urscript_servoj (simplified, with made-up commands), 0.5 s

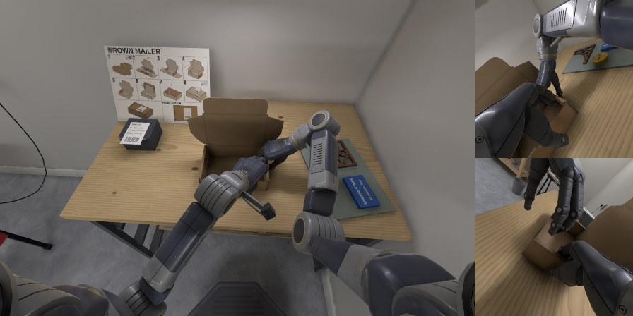R joints -6 39 20 65 31 -107 -90, 526 -117 878, -1 10 -99, 1 99 10, 7, tips 15 50 124, 21 72 125, 5 72 125, -12 72 121, -27 73 109. L joints -15 10 -26 112 -4 -68 9, 434 -60 939, 23 -14 -96, -82 51 -27, 75, tips 15 -2 124, 21 -92 126, 4 -91 125, -12 -92 122, -27 -93 108. Torso joints 619. Base. Head 0 52. Camera 114 -2 1473, 61 0 -79, 0 -100 0
right: servoj([-0.1084, 0.6835, 0.3478, 1.1306, 0.5450, -1.8640, -1.5746])
right: rq_move(236)
right: set_thumb([0.015, 0.050, 0.124])
right: set_index([0.021, 0.072, 0.125])
right: set_middle([0.005, 0.072, 0.125])
right: set_ring([-0.012, 0.072, 0.121])
right: set_little([-0.027, 0.073, 0.109])
left: servoj([-0.2531, 0.1663, -0.4509, 1.9532, -0.0729, -1.1902, 0.1657])
left: rq_move(56)
left: set_thumb([0.015, -0.002, 0.124])
left: set_index([0.021, -0.092, 0.126])
left: set_middle([0.004, -0.091, 0.125])
left: set_ring([-0.012, -0.092, 0.122])
left: set_little([-0.027, -0.093, 0.108])
set_torso([0.619])
set_base([0.000, 0.000, 0.0000])
set_head([-0.0005, 0.9062])

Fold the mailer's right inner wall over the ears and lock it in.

right: servoj([-0.1072, 0.6880, 0.3469, 1.1197, 0.5427, -1.8585, -1.5768])
right: rq_move(242)
right: set_thumb([0.015, 0.052, 0.123])
right: set_middle([0.005, 0.071, 0.125])
right: set_ring([-0.012, 0.071, 0.121])
right: set_little([-0.028, 0.073, 0.109])
left: servoj([-0.2510, 0.1690, -0.4491, 1.9473, -0.0688, -1.1868, 0.1633])
set_base([-0.001, 0.000, 0.0000])
